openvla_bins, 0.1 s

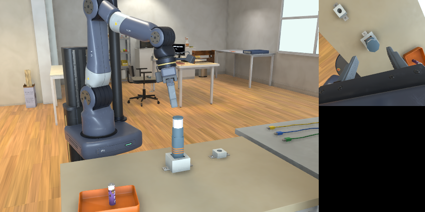R 49 -12 970, 18 98 12, 0 12 -99, 70. Camera 480, -1 -97 -26

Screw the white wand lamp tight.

123 122 131 119 131 118 161
